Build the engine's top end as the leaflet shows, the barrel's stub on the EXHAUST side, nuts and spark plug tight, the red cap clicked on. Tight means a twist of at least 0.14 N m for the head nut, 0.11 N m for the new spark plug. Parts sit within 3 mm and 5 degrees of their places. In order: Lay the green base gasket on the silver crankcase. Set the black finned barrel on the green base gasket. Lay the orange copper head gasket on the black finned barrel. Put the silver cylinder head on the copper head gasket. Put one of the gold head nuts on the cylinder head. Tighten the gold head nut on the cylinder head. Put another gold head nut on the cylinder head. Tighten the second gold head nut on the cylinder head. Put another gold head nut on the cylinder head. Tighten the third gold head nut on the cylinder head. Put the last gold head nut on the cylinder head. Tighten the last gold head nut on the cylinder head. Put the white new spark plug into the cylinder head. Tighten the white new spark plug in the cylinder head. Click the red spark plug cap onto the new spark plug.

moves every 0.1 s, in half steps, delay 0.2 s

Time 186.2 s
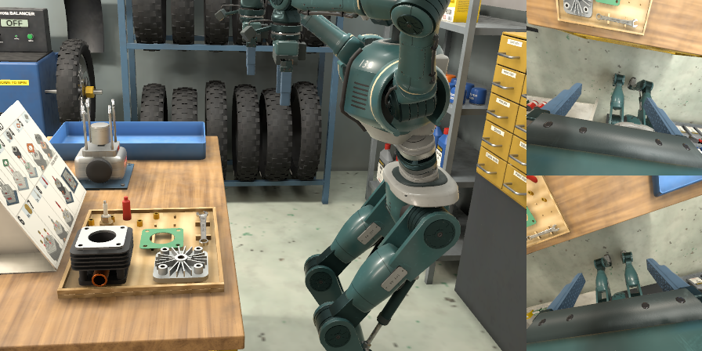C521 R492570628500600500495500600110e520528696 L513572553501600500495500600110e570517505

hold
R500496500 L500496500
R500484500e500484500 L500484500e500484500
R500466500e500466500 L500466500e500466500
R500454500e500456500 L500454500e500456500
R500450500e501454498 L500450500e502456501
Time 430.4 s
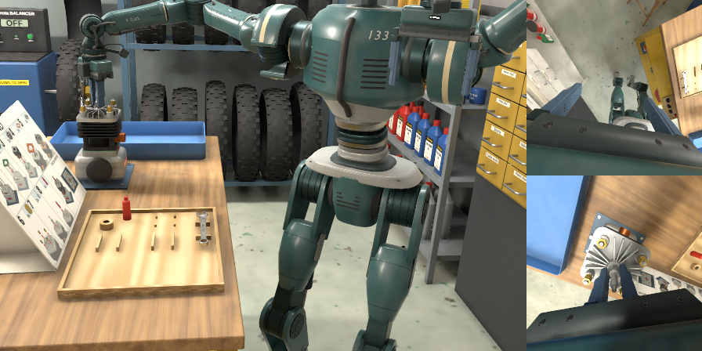C521 R385599633500600501571500429020e455532655 L571548478500600500413500550110e643493499

R503502500501612498500
R503502500501612498500
R503502500501612498500e500496497
R503502500501612498500
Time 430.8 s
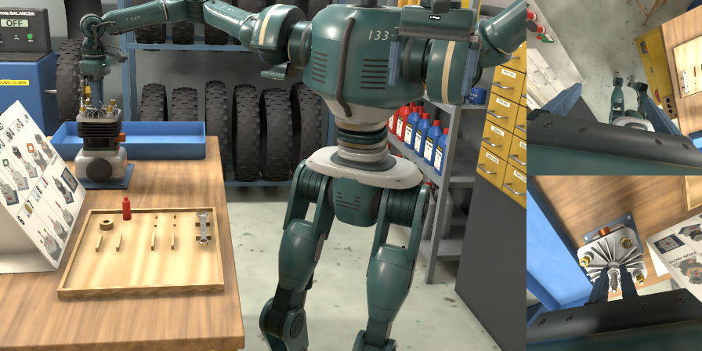C521 R384599633500600501483501401020e455530654 L571548478500600500413500550110e643493499

R503502500501612498500
R503502500501612498500
R501502498501612498500e498494496
R501502498501612498500
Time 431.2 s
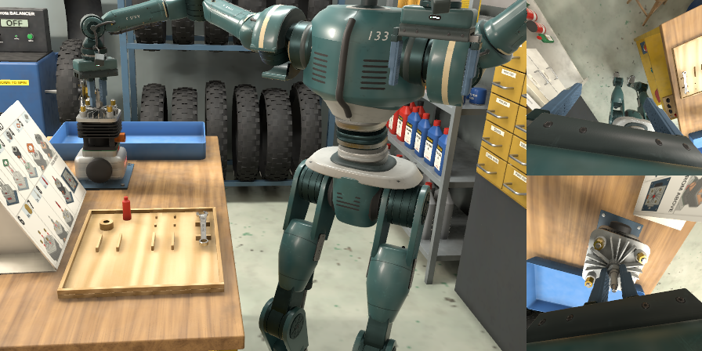C521 R384599633500600501415500447020e455529653 L571548478500600500413500550110e643493499

R501502498501614498500
R501502498501612498500
R501502498501600498510e498496496
R501502498501544498500
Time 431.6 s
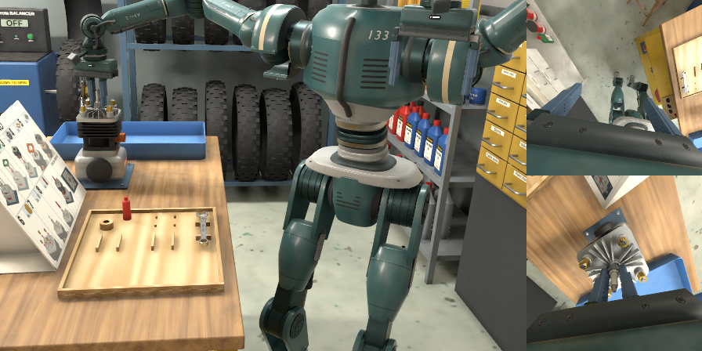C521 R385599633500600501404499528020e455526652 L571548478500600500413500550110e643493499

R500502500500476500500
R500500500500424500500
R500498500500396500500
R500500500498386499500
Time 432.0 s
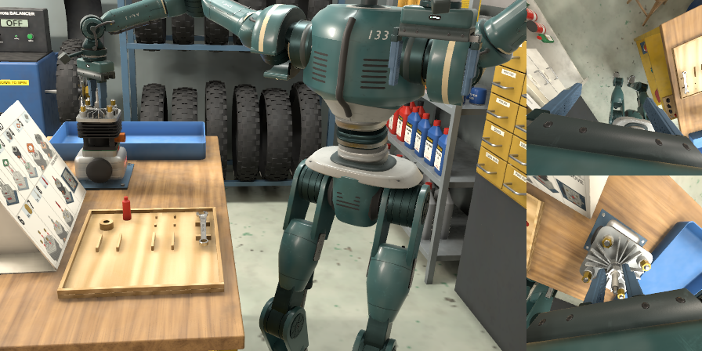C521 R385600633500600501418499557030e454526652 L571548478500600500413500550110e643493499

R499500502498384499500e501516506
R499500502500382500500
R500500500500382500500
R500500500500384500500
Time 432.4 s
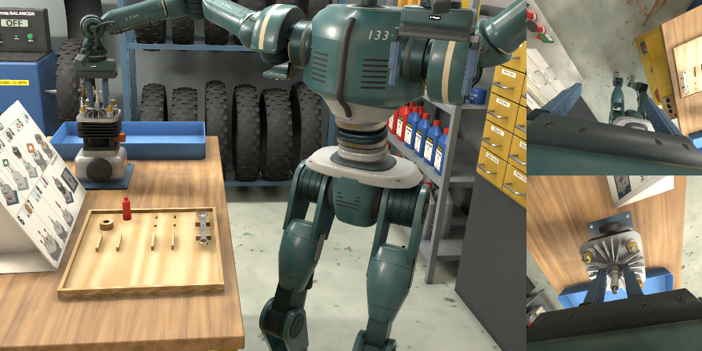C521 R385600633500600501402500479030e455528653 L571548478500600501413500550110e643493499

R500500500500384500500e501512506
R501500498498384499500
R501500498498382499500
R500500500499382502500
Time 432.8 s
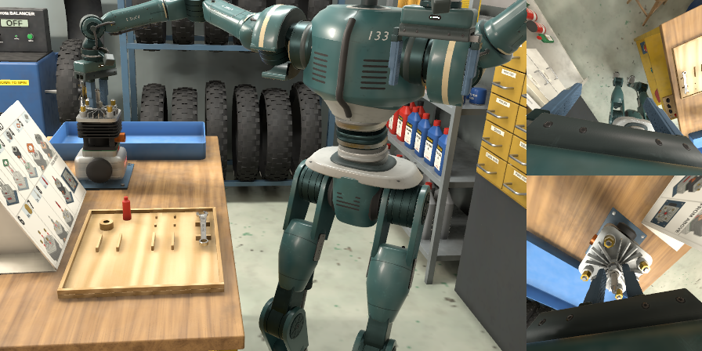C521 R385600633500600502453501412030e455530654 L571548478500600500413500550110e643493499

R500500500499384502500e501512506
R499500502500384500500
R498500499500382500500
R500500500500382500500
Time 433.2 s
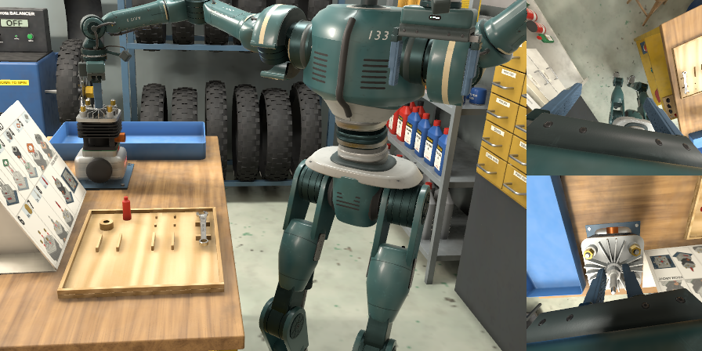C521 R385600633500600501538501408030e455532655 L571548478500600500413500550110e643493499

R500500500498384499500
R499500502498384499500e500512503
R500500500500384500500
R500500500500384500500
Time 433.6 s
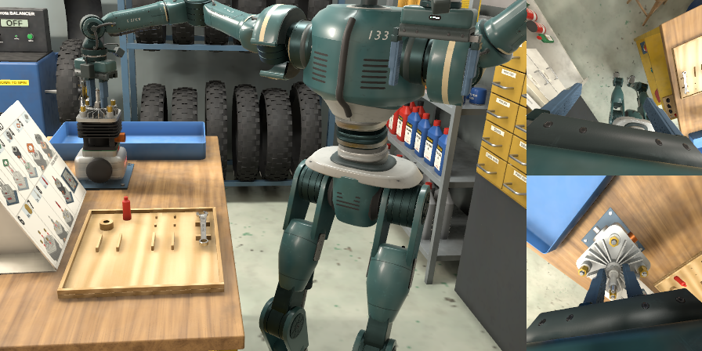C521 R385600633500600501595500470030e455533655 L571548478500600501413500550110e643493499

R500498500500384500500
R500500500500382500500e499510502
R500500500500382500500
R500500500498384499500
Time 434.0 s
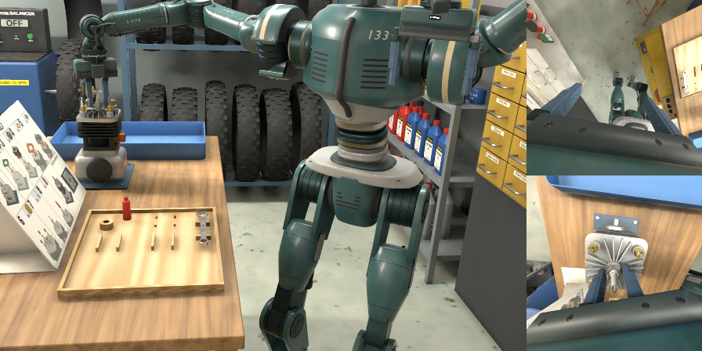C521 R385600633500600501584499554030e455534655 L571548478500600500413500550110e643493499

R500498500500392500470
R500500500500430500500
R500500500500472500500
hold
